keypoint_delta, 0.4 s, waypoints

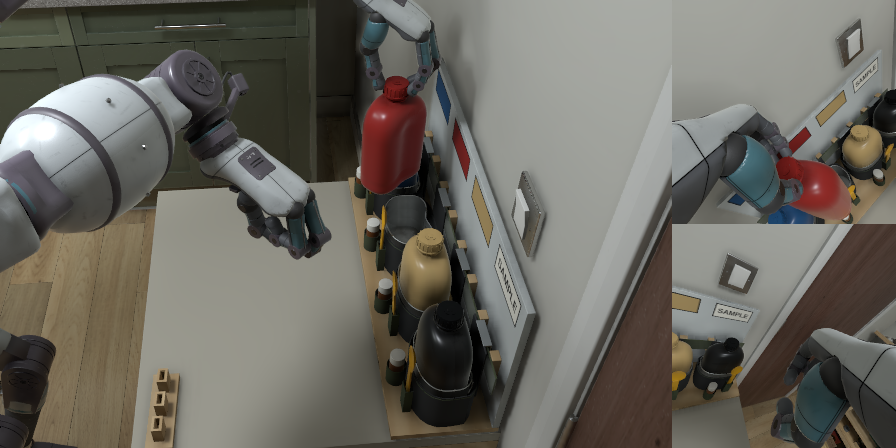R -55 738 694, 11 99 -9, 80 -15 -58, 11, tips 24 36 133, 26 80 136, 9 54 93. L 110 704 1052, 0 100 -2, -98 0 19, 33, tips 30 -32 153, 34 -87 154, 9 -83 154. Base. Camera 1102, 1 70 71, 100 -1 0

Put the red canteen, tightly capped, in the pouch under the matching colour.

R499500499498501505505499499t500500500i500500500m500500500 L514506489515500485486500515t500466487i498519495m500516494 B500501500
